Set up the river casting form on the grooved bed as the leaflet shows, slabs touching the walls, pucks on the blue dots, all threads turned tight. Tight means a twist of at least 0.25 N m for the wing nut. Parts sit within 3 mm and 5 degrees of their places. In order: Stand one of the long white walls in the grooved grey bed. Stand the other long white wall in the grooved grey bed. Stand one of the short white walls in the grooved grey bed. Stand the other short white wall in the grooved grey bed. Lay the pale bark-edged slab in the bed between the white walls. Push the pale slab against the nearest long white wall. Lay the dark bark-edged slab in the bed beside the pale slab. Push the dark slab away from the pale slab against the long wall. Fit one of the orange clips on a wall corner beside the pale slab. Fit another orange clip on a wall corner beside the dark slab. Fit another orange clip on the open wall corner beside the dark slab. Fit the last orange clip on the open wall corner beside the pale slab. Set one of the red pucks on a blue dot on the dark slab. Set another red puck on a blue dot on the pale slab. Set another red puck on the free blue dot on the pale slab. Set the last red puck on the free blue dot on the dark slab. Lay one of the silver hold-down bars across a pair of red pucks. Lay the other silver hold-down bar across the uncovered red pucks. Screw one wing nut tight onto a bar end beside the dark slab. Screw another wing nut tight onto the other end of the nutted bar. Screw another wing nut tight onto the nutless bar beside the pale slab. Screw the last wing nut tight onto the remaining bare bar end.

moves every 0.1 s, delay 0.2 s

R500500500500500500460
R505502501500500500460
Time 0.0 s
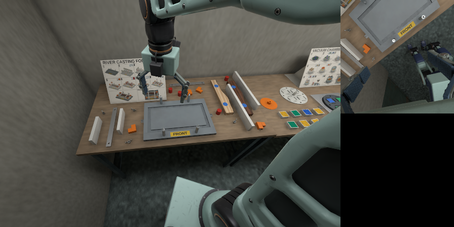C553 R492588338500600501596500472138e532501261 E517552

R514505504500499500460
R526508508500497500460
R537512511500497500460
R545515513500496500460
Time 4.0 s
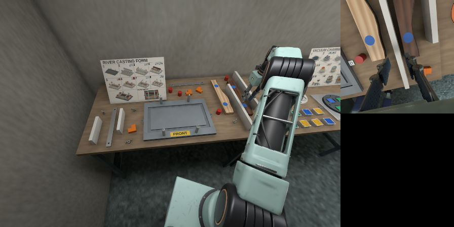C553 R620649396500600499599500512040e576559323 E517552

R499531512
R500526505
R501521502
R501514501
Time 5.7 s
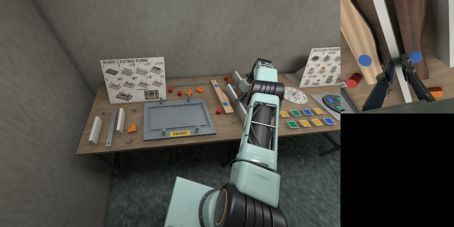C553 R619665403501600500599499511018e578577328 E517552

R499459500
R497447499
R490443495500496500500
R479448490500491500500
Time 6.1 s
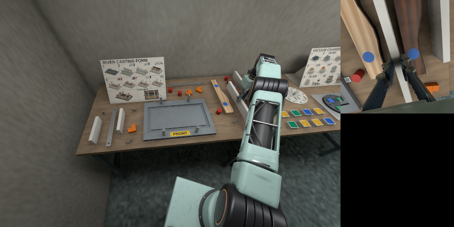C553 R619653403501600500599499511018e576568326 E517552

R465462484500485500500
R454477479500481500500
R447489476499478501500
R445496474499478501500
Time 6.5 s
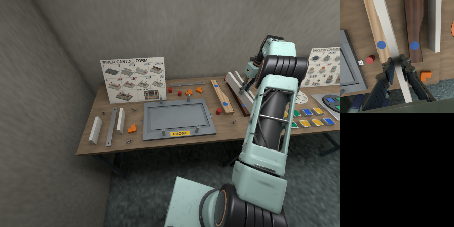C553 R608635398501600501596499528018e567543319 E517552

R444499474499477500500e471464480
R443498474499477500500
R444498475499477500500
R444499474499477501500
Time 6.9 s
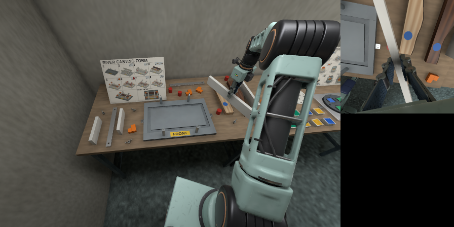C553 R584633387501600502581498559018e555526309 E517552

R445499474499477501500
R445499474499477500500
R444499475499477500500
R445498476499478501500
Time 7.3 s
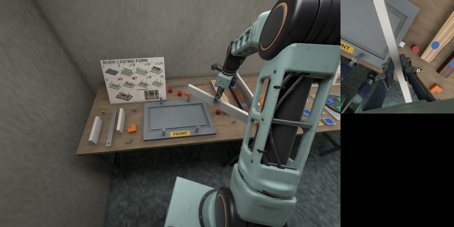C553 R560634376500600502555498584018e546517300 E517552

R444498475499477501500
R446499475499477500500
R446504475499477500500
R449511477500479501500
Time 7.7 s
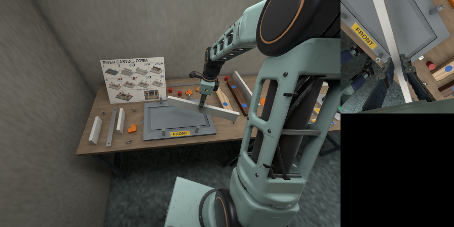C553 R536633365500600501522499597018e540512293 E517552

R459526482500483501500
R471539487499488501500
R484544492499493500500
R495536498
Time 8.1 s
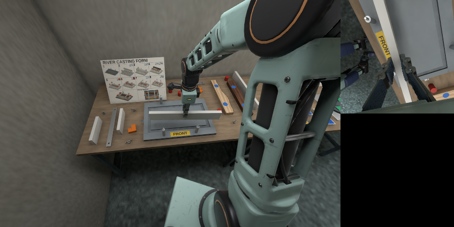C553 R516642356500600501493499600018e534514296 E517552

R500527499
R501517500
R500508500
R500501500
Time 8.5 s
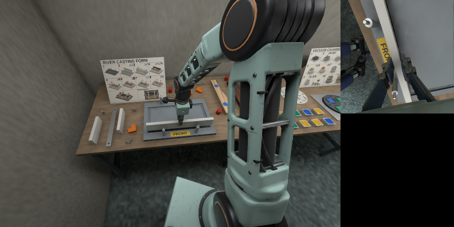C553 R513657355500600501489500599018e532519303 E517552

hold
hold
R500499500501500502500
R499501499501499503500
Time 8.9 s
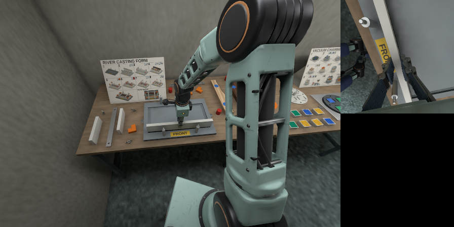C553 R513659355500600501489499599018e532520304 E517552

R499503499
R500504500500500501500
R502502500
R504500500
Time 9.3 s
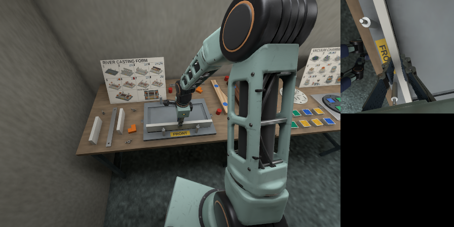C553 R513660355497600502489498599018e534520304 E517552

R502500500500500499500
R500501500501500498500
R500502500501500498500
R500502500500500498500
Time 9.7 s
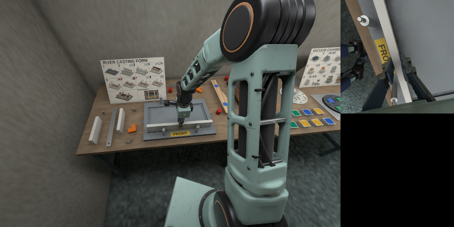C553 R513661355498600502489498599018e534520305 E517552

R500503500
R500503499
hold
R500499500
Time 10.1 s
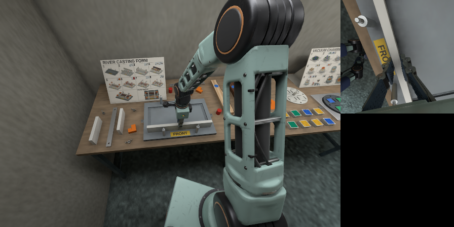C553 R513663355500600502489498599018e532521305 E517552

Re497500499
hold
hold
R500500500500500500528
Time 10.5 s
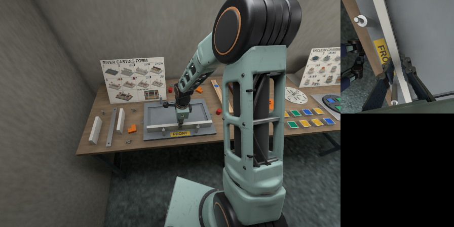C553 R513663355500600502489498599018e531521305 E517552

hold
hold
hold
hold
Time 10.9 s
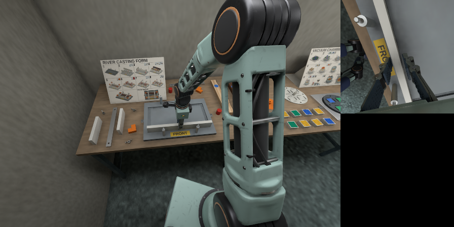C553 R513663355500600502489498599043e531522305 E517552

hold
R500498500
R500490500
R500479500
R501463500
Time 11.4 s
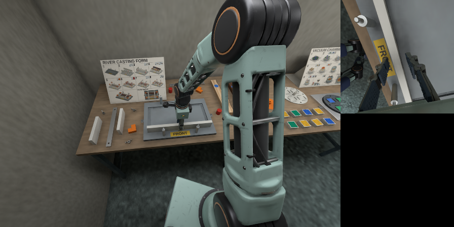C553 R513662355500600502489498599046e531521304 E517552

R503452500500501500500
R512447499500505500500
R525450497500510500500
R541465496499516501500
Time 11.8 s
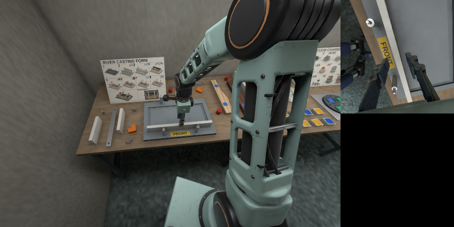C553 R514645355500600502490498599046e535512292 E517552

R553482495499521500500
R559494495499524500500
R560499494499524500500
R562500494499525500500
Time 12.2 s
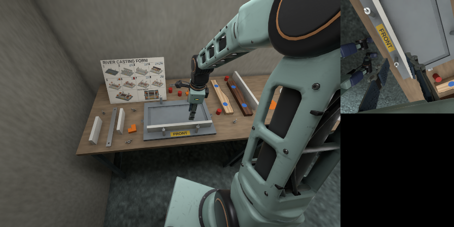C553 R533632353500600502516498599046e541507283 E517552

R560500494500524500500
R559500494500524499500
R560501494499524499500
R560501494499524499500
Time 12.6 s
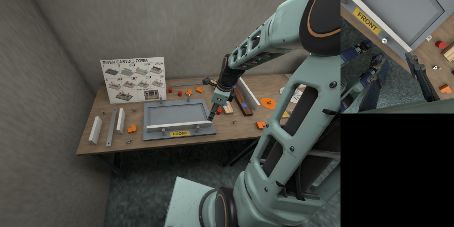C553 R560632350500600502551499586046e548507282 E517552

R560501494500524499500e513505509
R562500494500525499500
R559500494500524500500
R561500494500524500500
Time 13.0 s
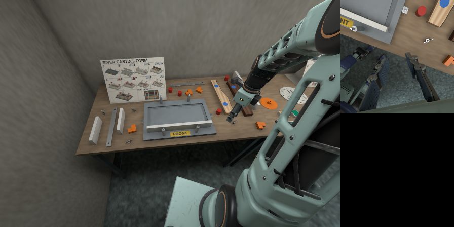C553 R583632348500600501576499565046e553509285 E517552

R560500495500523499500
R559501495500524499500
R560501494500524500500
R561500494500524500500
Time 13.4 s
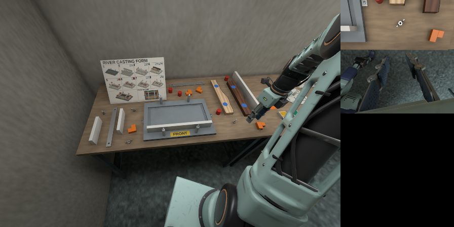C553 R613632346500600501596500529046e565515292 E517552

R560500494500524499500
R556500495500523499500
R551500495500521499500
R539501496500515499500
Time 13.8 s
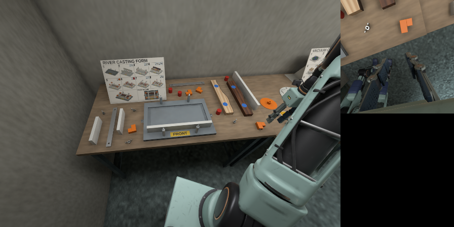C553 R639632343500600500600500492046e578525297 E517552

R526500498501510499500
R513500499501505499500
hold
R499500500500500500500
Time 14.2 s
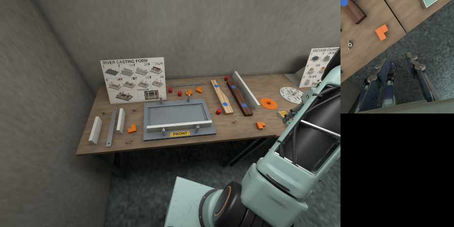C553 R654632342500600501596500472046e585531299 E517552

hold
hold
hold
B504497505
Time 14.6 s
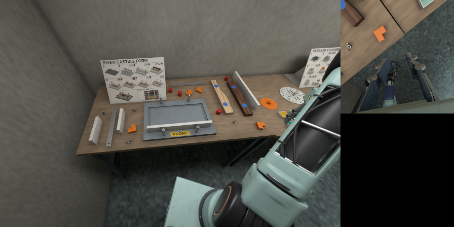C553 R654632341500600501596500472046e585531299 E517552

B511491513
R501501501 B519484523
B525479531
B531475538
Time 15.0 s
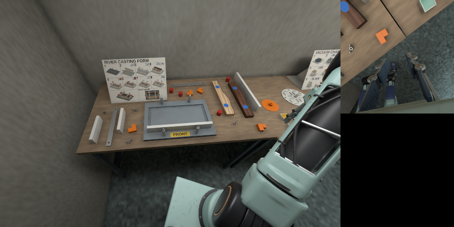C553 R655632341500600501596500472046e585530299 E517552

B537471544
B540469548
B542467551
B541468550
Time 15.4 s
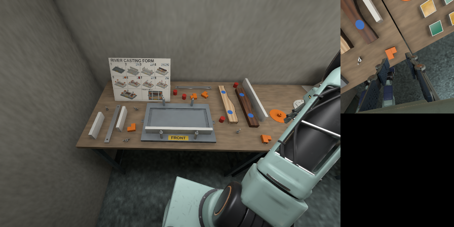C553 R655632342500600501596500472046e583530296 E517552

B541468549
B538471545
B533474540
B528478534
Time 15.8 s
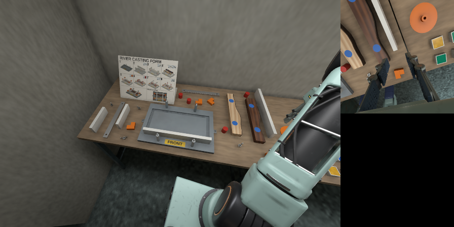C553 R654632341500600500596500472046e584531298 E517552

B521483527
B514488518
B507494508
hold
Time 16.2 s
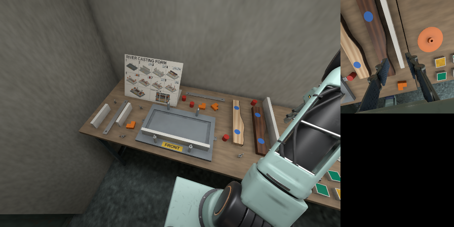C553 R654632341500600500596500472046e584531298 E517552

hold
hold
hold
hold
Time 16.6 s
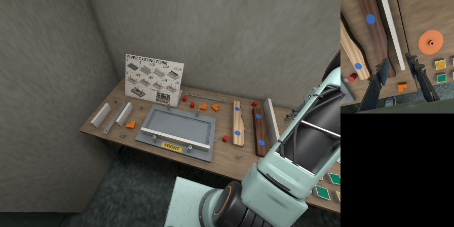C553 R655632341500600501596500472046e585531299 E517552

E488503
E462510
E434518
E419522
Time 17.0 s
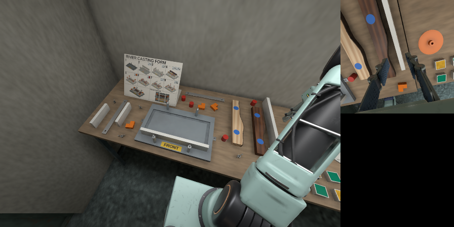C553 R649632349500600501597500476046e581530303 E514553

E428519
hold
hold
hold
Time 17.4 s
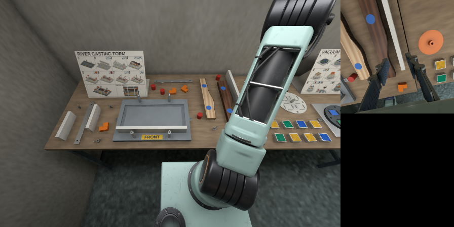C558 R606630390500600500600500507046e555529325 E497558

hold
hold
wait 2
R500505506500500500495
R499512513
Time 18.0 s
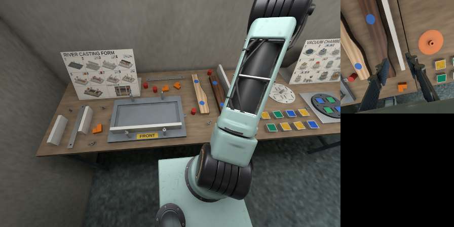C558 R602630392500600500600500509046e553529327 E495558

R498520521
R498526527
R498532534
R498535536
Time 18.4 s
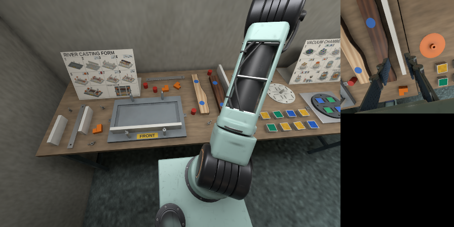C558 R602635397499600500600501509041e554534331 E495558

R497534533
R498531526
R499530517
R500530508
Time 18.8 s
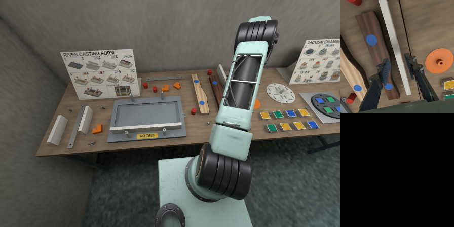C558 R600649412499600499600501509041e558552340 E495558

R501525503
R500518501
R500510500
hold
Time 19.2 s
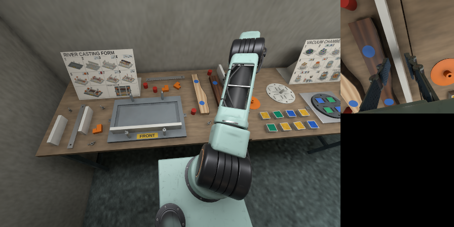C558 R600661417500600500600500509041e560564344 E495558

hold
hold
R500500500500500500460
hold
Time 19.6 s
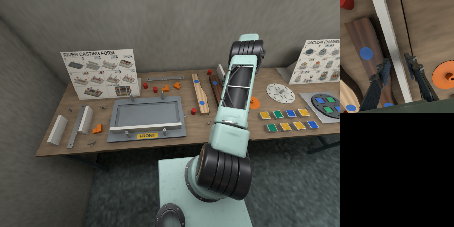C558 R600664417500600500600500509041e560565344 E495558

hold
hold
hold
hold
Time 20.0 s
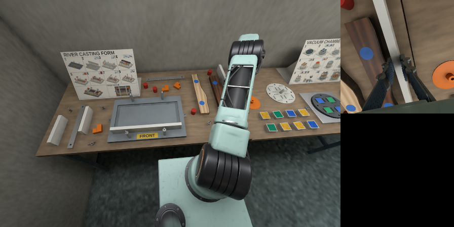C558 R600664417500600500600500509018e560565344 E495558

R500498500
R500490500
R500478500
R500461500
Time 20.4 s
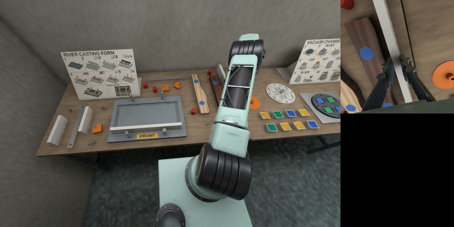C558 R600664416499600500600501509017e560565344 E495558

R499449500
R497443500
R492445498500498499500
R474460492500491500500
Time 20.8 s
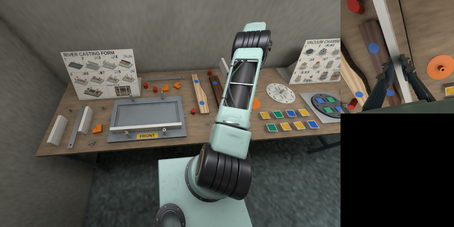C558 R599643416500600500600500509017e558554341 E495558

R455478487500485500500
R445491485499483500500e464462486
R443496484499483500500e466469486
R443499483499482500500e470472484
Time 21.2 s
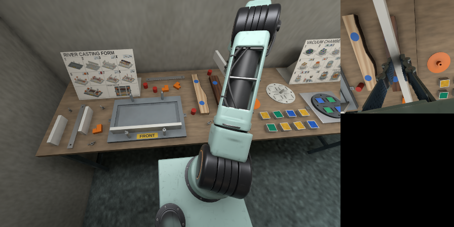C558 R586632413500600501597499524017e551541336 E495558

R443499483499482500500e474476484
R444498484499482500500e476479484
R443499484499482501500e478482484
R443498484500482501500e479484484
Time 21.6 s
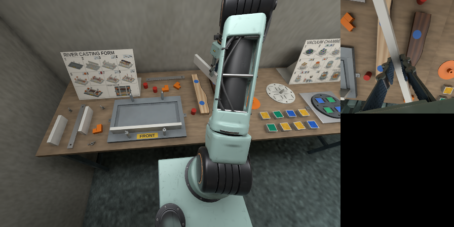C558 R561632405501600501587499550017e537528329 E495558

R444498483500482500500
R444499483499482500500
R442499484499482501500
R443499484500482501500
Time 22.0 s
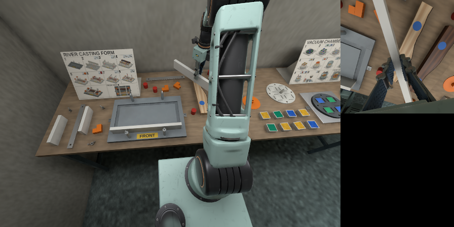C558 R537632398501600501569499572017e528520322 E495558

R443499483500482500500
R443498483500481500500
R443498484499481501500
R444499484499482501500
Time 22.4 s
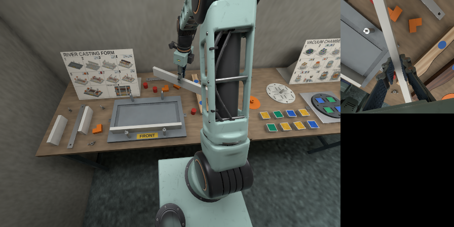C558 R511632391501600501547499588017e520516316 E495558

R443499483500482501500
R443499483500483500500
R444499484500482500500
R444503484500482501500
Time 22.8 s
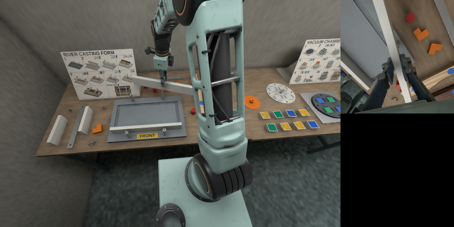C558 R487632383500600500520500598017e513516313 E495558

R448509485500484501500e478508501
R465527490500489501500e478514508
R481543495500494501500e483519515
R495546498
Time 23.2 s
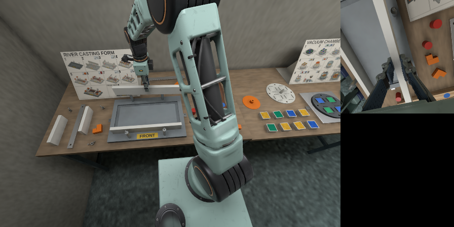C558 R462638376501600500494500600017e501520314 E495558

R500536500
R501526499
R501517500
R501507500
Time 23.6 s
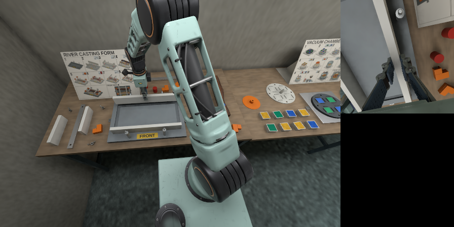C558 R461654376500600500492500600017e498526319 E495558

hold
hold
hold
R499499499500499501500
R499500498500498502500
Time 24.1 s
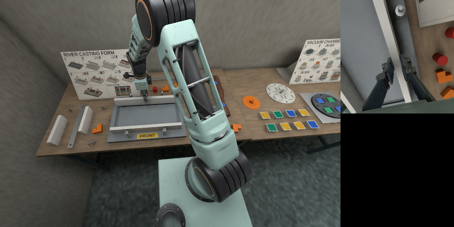C558 R461657376500600500492500600017e497529321 E495558

R500503499500499502500
R501504500
R502502500
R503500500
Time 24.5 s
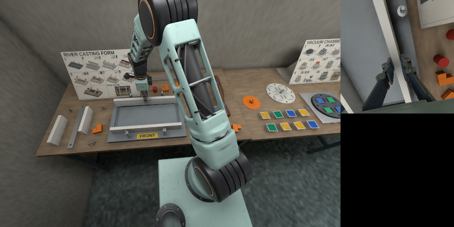C558 R461659375498600500491500600017e498529322 E495558

R503500500500500499500
R500501500500500498500
R500502500
R500502500
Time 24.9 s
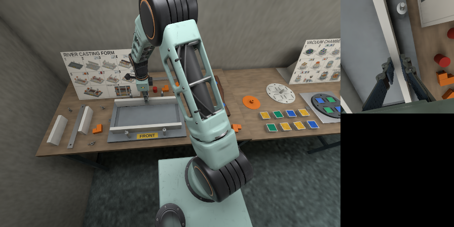C558 R461660375499600500491500600017e497529322 E495558

R500502500500500499500
R500503500
hold
hold
